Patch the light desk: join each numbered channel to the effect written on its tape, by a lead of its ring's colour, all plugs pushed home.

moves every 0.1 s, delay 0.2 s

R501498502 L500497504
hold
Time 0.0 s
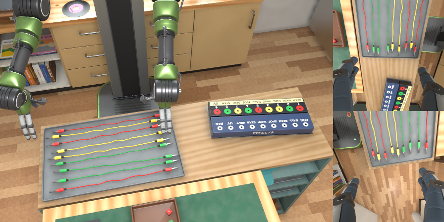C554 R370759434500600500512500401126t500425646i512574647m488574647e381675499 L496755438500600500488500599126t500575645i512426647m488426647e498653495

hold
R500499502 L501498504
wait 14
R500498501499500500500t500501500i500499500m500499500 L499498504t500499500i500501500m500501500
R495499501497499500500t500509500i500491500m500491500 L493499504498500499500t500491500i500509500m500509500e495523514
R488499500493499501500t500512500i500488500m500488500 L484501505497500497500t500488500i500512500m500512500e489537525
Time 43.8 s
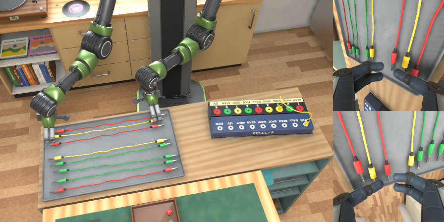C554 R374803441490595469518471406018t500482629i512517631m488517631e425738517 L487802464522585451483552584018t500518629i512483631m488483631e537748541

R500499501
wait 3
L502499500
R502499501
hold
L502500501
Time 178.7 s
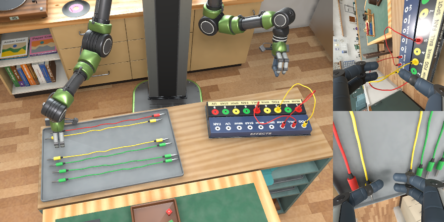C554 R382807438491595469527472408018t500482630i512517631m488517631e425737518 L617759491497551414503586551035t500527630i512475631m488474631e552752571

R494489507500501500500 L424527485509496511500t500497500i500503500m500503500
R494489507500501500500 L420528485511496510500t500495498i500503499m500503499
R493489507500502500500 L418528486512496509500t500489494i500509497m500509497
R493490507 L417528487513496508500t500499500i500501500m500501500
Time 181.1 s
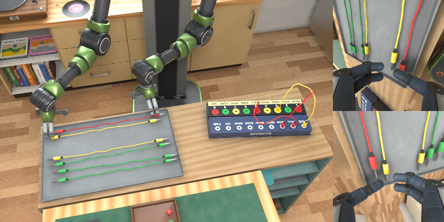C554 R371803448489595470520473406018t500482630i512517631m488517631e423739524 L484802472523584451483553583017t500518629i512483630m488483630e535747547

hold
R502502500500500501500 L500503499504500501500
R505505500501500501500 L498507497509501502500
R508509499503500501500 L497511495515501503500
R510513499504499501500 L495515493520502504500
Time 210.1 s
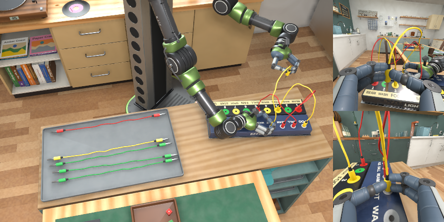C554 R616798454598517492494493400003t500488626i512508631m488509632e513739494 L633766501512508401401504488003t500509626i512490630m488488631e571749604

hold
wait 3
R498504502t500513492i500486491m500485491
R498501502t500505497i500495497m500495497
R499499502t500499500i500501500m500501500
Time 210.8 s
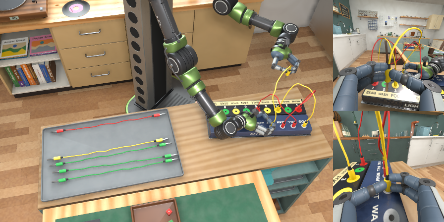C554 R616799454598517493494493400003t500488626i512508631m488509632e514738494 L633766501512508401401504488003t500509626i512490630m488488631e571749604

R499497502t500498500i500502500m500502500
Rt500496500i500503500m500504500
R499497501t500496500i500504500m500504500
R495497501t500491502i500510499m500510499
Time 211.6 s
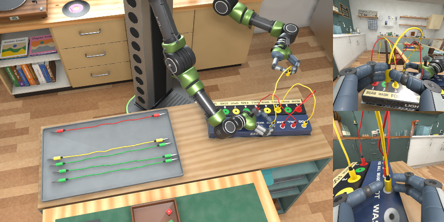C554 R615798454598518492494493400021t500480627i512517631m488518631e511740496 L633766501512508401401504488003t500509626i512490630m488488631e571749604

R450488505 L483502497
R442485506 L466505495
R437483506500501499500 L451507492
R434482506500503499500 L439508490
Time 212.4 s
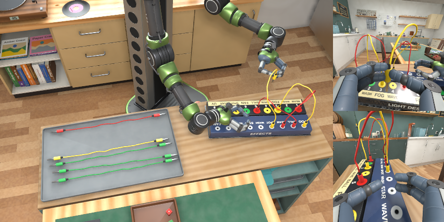C554 R585791457598518490491493401023t500480629i512520631m488520631e489750516 L615768497512509401401504488003t500509626i512490630m488488631e560751609

R432476508500515499500 L431514484
R432475508500515499500 L439518477
R433475508500516499500 L449523470
R435476508500515499500 L462527465
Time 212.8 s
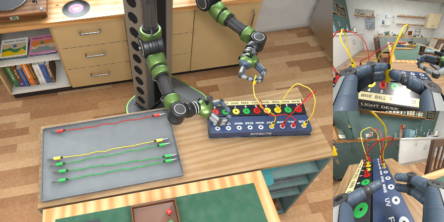C554 R564784458596518478479493402023t500480629i512520631m488520631e481752533 L593772493512508401401504488003t500509626i512490630m488488631e551752616

R439478507500514500500 L474529463
R449482506499512500500 L485528467
R462486504499509500500 L493525473
R477491503 L498519480
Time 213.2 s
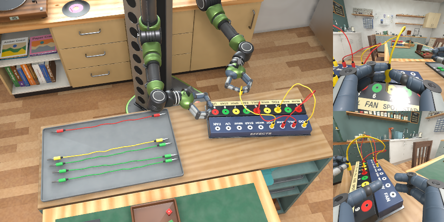C554 R543777460591518463464493407023t500480629i512520631m488520631e480750549 L580780483512508401401504488003t500509626i512490630m488488631e552752614

L500514487
L500508493
R498499501
hold
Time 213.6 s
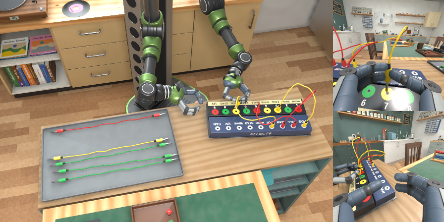C554 R534773461588518456457493410023t500480629i512520631m488520631e483749554 L578787475512508401401504488003t500509626i512490630m488488631e555751606

hold
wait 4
L500499501
hold
hold
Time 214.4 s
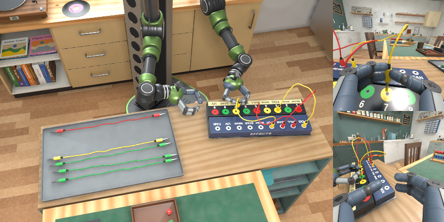C554 R534773461588517456457493410023t500480629i512520631m488520631e483749554 L578788474512508401401504488003t500509626i512490630m488488631e556751605

L500500501499500501500
L500502501497500501500
L499506500495500501500
L499508500494500501500
L498509501494500501500
L499509501
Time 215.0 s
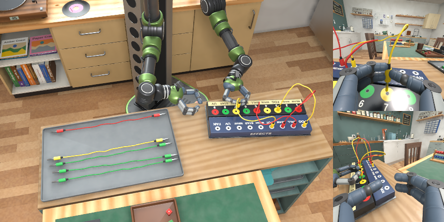C554 R534773461588517456457493410023t500480629i512520631m488520631e483749554 L578789474512506401401503488003t500509626i512490630m488488631e556751604

L499507501
L500505501
hold
L500503501
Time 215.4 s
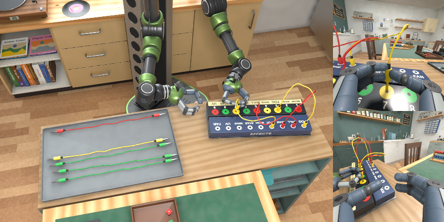C554 R534773461588517456457493410023t500480629i512520631m488520631e483749554 L578791474512501401401502488003t500509626i512490630m488488631e557750602

hold
hold
hold
L500501501
L500504501
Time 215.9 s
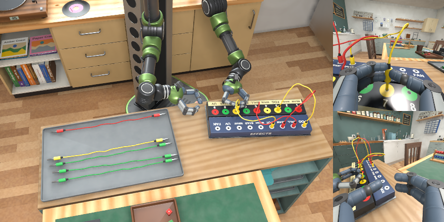C554 R534773461588517456457493410023t500480629i512520631m488520631e483749554 L578792474512502401401501488003t500509626i512490630m488488631e557750601

L500507501
L500511500
L500513501
L499516501
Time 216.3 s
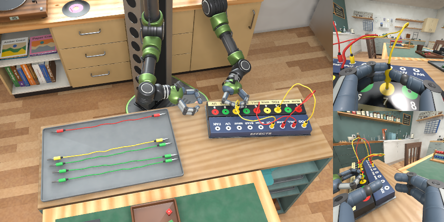C554 R534773461588517456457493410023t500480629i512520631m488520631e483749554 L578793474512501401401502488003t500509626i512490630m488488631e558750601

L499519502
L499518501
L499519502i500516490m500518489
L499519502
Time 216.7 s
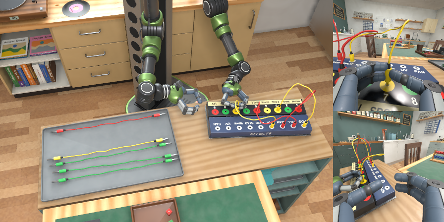C554 R533773461588517456457493410023t500480629i512520631m488520631e483749554 L578796475512500401401502488003t500509626i512490630m488488631e559750598

hold
hold
hold
hold
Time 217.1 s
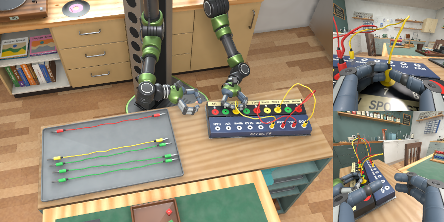C554 R533773461588517456457493410023t500480629i512520631m488520631e483749554 L578798475512500401401502488003t500509626i512490630m488488631e559749597

L499507500t500487491i500512493m500514492
L500504500t500495498i500504498m500505498
L500502499t500501500i500499500m500499500
L500500499t500502500i500498500m500498500
Lt500504500i500496500m500497500
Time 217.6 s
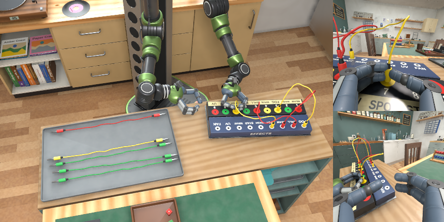C554 R533773461588517456457493410023t500480629i512520631m488520631e483749554 L578798475512501401401502488003t500509626i512490630m488488631e559749597

L500499499t500505501i500495501m500496500
L500499502t500509503i500490501m500494500
L499498507t500510504i500491501
L498497516t500507503i500495500
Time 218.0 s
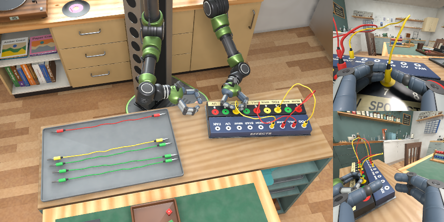C554 R534773461588517456457493410023t500480629i512520631m488520631e483749554 L578798474512501401401502488011t500514626i512487630m488484631e559750598

L496496525t500502502i500499500m500499500
L495493535
L494490542
L494484547
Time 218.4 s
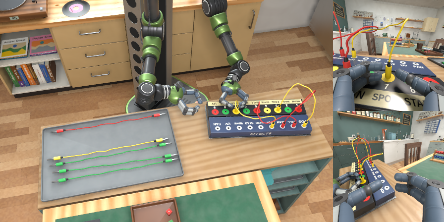C554 R534773461588517456457493410023t500480629i512520631m488520631e483749554 L577798479512502401401502488024t500521629i512480631m488480631e557750601

L494477549
L494467547
L495459543
L495453538
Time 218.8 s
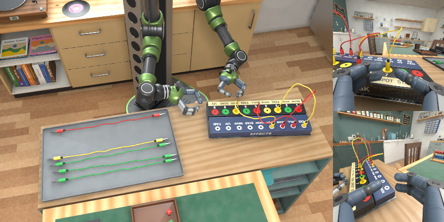C554 R534773461588517456457493410023t500480629i512520631m488520631e483749554 L576793493512502401401502488023t500520630i512481630m488480631e551752615

L496453533
L497460526
L497470519
L498481511
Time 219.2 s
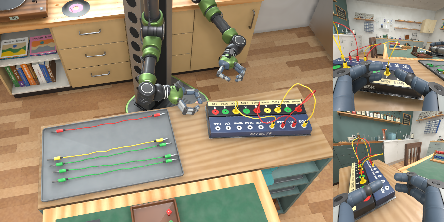C554 R534773461588517456457493410023t500480629i512520631m488520631e483749554 L574779504512502401401502488023t500520630i512481630m488480631e542751629

hold
hold
hold
hold
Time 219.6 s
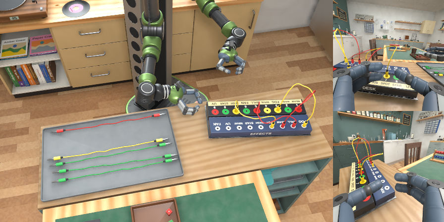C554 R534773461588517456457493410023t500480629i512520631m488520631e483749554 L574773508512502401401502488023t500520630i512481630m488480631e538750634

hold
B500499498
B500495490
B500490478
B501485465
B501480454
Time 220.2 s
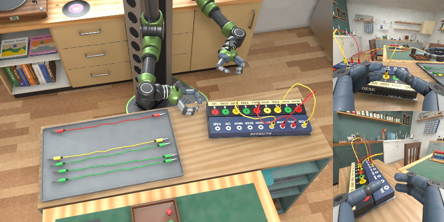C554 R532773460588517455456493411023t500480629i512520631m488520631e482749554 L573773507511501401401501489023t500520630i512481630m488480631e538750634

B501475444
B500471436
B500468428
B499466423
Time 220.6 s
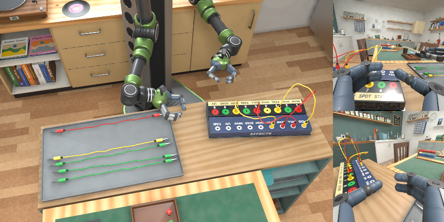C554 R512773451581518445445493417023t500480629i512520631m488520631e474749550 L558773492499501400400501501023t500520630i512481630m488480631e539750622

B499465419
B499464417
B500464417
B500464419
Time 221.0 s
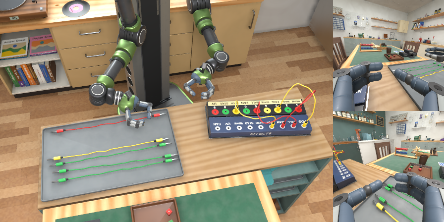C554 R473773441568518429429493430023t500480629i512520631m488520631e458749547 L527773472477501403403502523022t500520630i512481630m488480631e537750603

B500466423
B500469429
B500472436
B500476445
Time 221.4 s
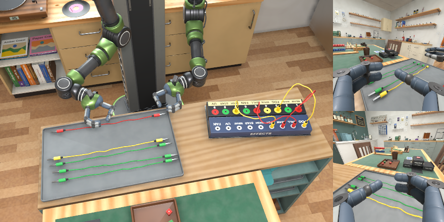C554 R430773440549518415414493449023t500480629i512520631m488520631e440749546 L490773457455501411411502545022t500520630i512481630m488480631e530750583

B500480455
B501485466
B501490478
B500496490
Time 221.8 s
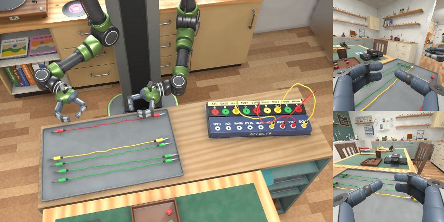C554 R401773446535517408407493463023t500480629i512520631m488520631e427749549 L462773453441502419419502559022t500520630i512481630m488480631e522750570

hold
hold
hold
hold
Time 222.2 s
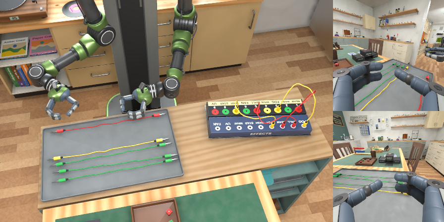C554 R394773448531517407406493467023t500480629i512520631m488520631e424749550 L455773452438501421421502562022t500520630i512481630m488480631e520750567

hold
R499503493502498503500t500502501i500497500m500497500 L502502496500502497500t500498500i500502500m500503500
R499508483505495506500t500503499i500497499m500497499 L507506492500505493500t500497499m500503499
R498515466509491513500t500502501i500498500m500498500 L515512484501509486500t500498500m500502500
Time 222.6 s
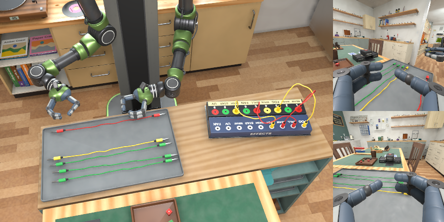C554 R394773448531517407406493467023t500480629i512520631m488520631e425749550 L456773453438501421421502562022t500520630i512481630m488480631e520750567

R496523451513487519500t500504498i500496499m500497499 L521519476501512480500t500496498i500503499m500503499
R495528439515484524500t500500501i500499500m500500501 L527523469503515474500t500500501i500501500m500501500
R495532432517482528500 L530526465504515469500t500501500
R495532431517481530500i500501500m500501500 L533526464506514466500
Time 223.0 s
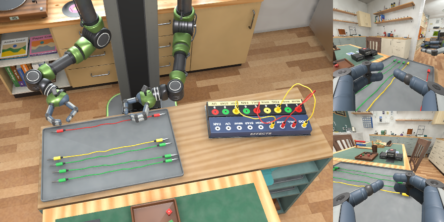C554 R394777440536527411410486460017t500483629i512517630m488517630e417751545 L459776449433508426427510568018t500518629i512483630m488483631e518751562

R496531433516480532500t500499500 L534526466507512464500t500501500m500499500
R496528438515480533500 L535525467507510463500
R496524443514480533500 L535523469508507462500
R496520450513480533500 L535522471508504461500
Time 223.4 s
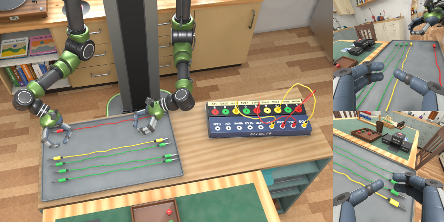C554 R392788420540553425427470439017t500482630i512516630m488517631e401751525 L468785438429535438445528579018t500518629i512484630m488484630e516752545

R496517457511480534500 L535520473508502460500
R497513466510480534500 L535519476508499460500
R497510474509481534500 L535517478508497460500
R497508483507481534500 L536515482508494460500
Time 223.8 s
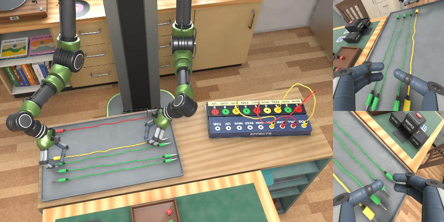C554 R391796403532575442454459421018t500482629i512517630m488517630e395746503 L478793429446565447464539585018t500518629i512483630m488483630e516751531

R497507491506482534500 L537513485507492460500
R497507499505482533500 L536511488506490462500
R498506504504484530500 L534509491505489464500
R498504506502487525500 L528506494503490471500
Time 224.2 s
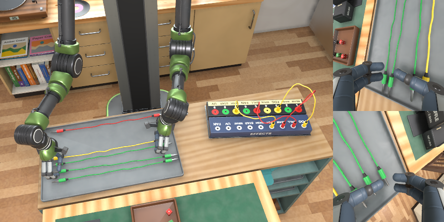C554 R389800396513588454488455412018t500482629i512517630m488517630e398741492 L490799423480585452478544587018t500518629i512483630m488483630e514748521

R499503506501490518500 L521504496502492478500
R499502504500494511500 L513502498
R500500503500497506500
L503500501500499497500
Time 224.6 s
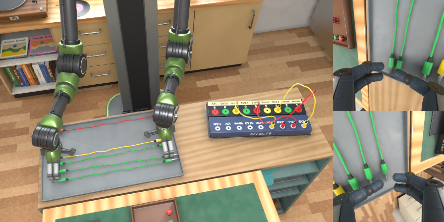C554 R388802398495590457514458410018t500482629i512517630m488517630e402742492 L500802420514588455484546587018t500518629i512483630m488483630e511746515

hold
hold
hold
hold
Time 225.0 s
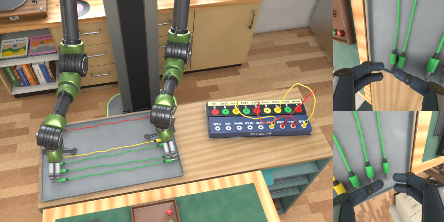C554 R388803398491590457518459411018t500482629i512517630m488517630e403742493 L502802420520588456485547587018t500518629i512483630m488483630e510746514

hold
R501499501
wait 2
R503503500503500500500 L499501499502500501500
R505506499505500501500 L498503497504500501500
R508511497509499502500 L497506494507499501500
R510514496512499503500 L495509492509499502500
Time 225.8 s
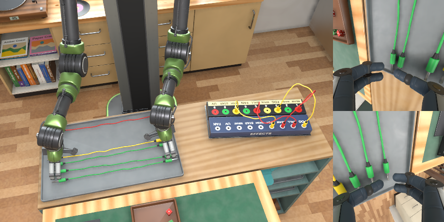C554 R388803398491590458518460410018t500482629i512517630m488517630e403742492 L502803420520588457485546587018t500518629i512483630m488483630e510746514

R511516495514499503500 L495511492510498502500
R510516495515499503500 L494511492510498502500
R509514496515499503500 L495511494
R506512497514500503500 L496510496505499501500
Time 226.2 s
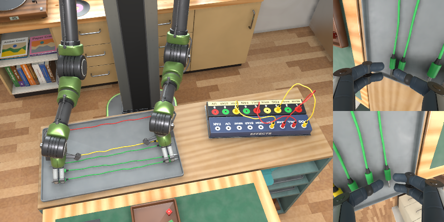C554 R391808397489595469520472406018t500482629i512517630m488517630e404738485 L500806418519592465483538591018t500518629i512483630m488483630e509743507

R503510498513500503500 L498509496504500501500
R502508500512500503500 L500507494504500501500
R501504502509500502500 L502507492506500502500
L502506491509500502500
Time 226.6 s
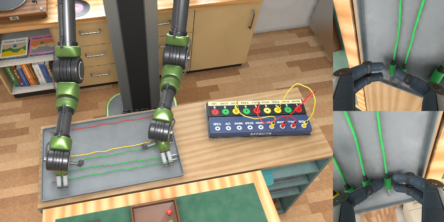C554 R392812395486598484521487403018t500482629i512517630m488517630e405728471 L499809416518594471482532593018t500518629i512483630m488483630e508740501

R501500503 L502507494513500503500
R501500503502500500500 L501508497517500503500
Rt500499501 L500508500517500504500
R501499504 L500506502515500503500
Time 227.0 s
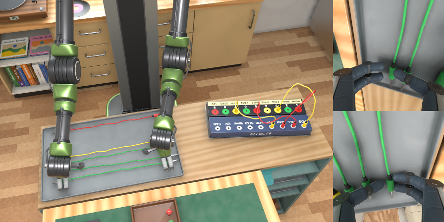C554 R393813396484598490521493403017t500483629i512517630m488517630e406717462 L499811414516597481481522596017t500518629i512483630m488483630e507734492

L501505502510500502500t500501502
L501503502506500501500
Lt500501503
Rt500498502
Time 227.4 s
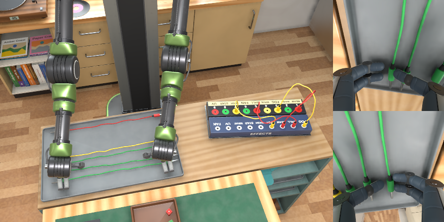C554 R393813396485598491521494402017t500483629i512517630m488517630e406714459 L499813414514599496481506598017t500518628i512483630m488483630e506721478

R500499502t500497502 Lt500501503
Lt500501503
Lt500501503
hold
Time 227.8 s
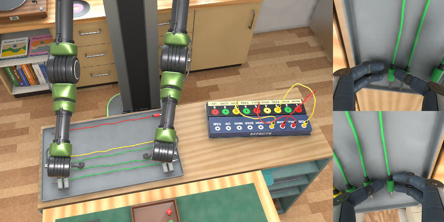C554 R393813396485598491521494402017t500483629i512517630m488517630e406715460 L499813414513599498481504598018t500518629i512483630m488483630e506717474

Rt500497502
Rt500496502 L501503504
R499500502 L502503506
Lt500500502
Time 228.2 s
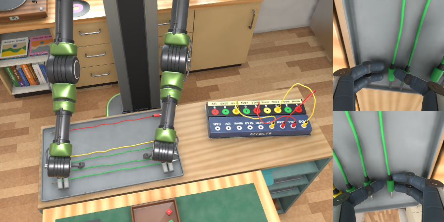C554 R393813396485598491521494402017t500483629i512517630m488517630e406715459 L499813414513599498481504598018t500518630i512483630m488483630e506717474

L502503506
hold
hold
Lt500503502
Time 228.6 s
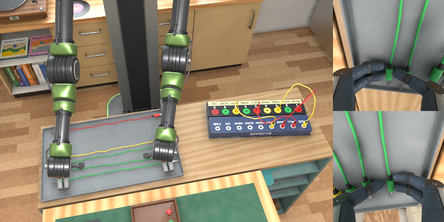C554 R393813396485598491521495402018t500482629i512517630m488517630e406715459 L499813415513599498481505598016t500517630i512483630m488483630e506720476

hold
hold
Lt500504501
Rt500502501i500496500m500496500 Lt500496500i500504500m500504500
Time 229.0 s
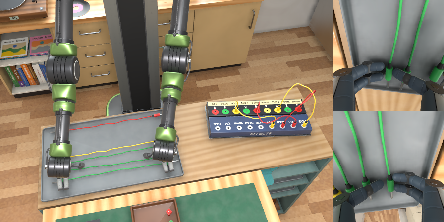C554 R393813396485598491521495402018t500482629i512517630m488517630e406715459 L499813415513599498481505598016t500516630i512483630m488483630e506720477

Rt500504500i500495500m500495500 Lt500495500i500505500m500505500
Rt500505500e500485489 L500502503t500495500
Rt500505500i500495500m500495500 Lt500501500i500505500m500505500e500498498
Rt500504500i500501500m500501500e500487490 Lt500496497i500503498m500503498
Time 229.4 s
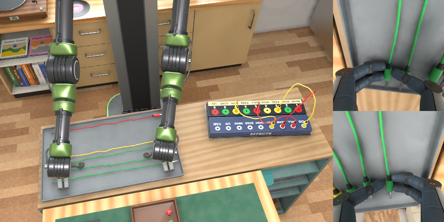C554 R393813396485598491521495402013t500484629i512513630m488514630e406715459 L499813416513599498481504598009t500513630i512486630m488486631e506720477

Rt500499500i500499500m500500501 Lt500487491i500509495m500509495
Rt500507495i500494497m500494497 Lt500480484i500514491m500514491
Rt500515489i500487492m500487492 Lt500480484i500515491m500515491
Rt500520484i500483489m500483489 Lt500483488
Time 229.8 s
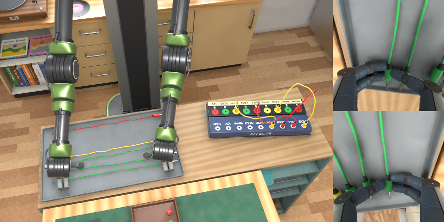C554 R392813396484598491521495402009t500487629i512512631m488513631e406712458 L499813415513599498481505598006t500511628i512488630m488488630e506720477

R500499503t500518487i500484490m500484490 Lt500487492i500515491m500514491
Re500501500 Lt500484490m500515491
R500499503 L501500502t500483488i500516490m500516490
hold
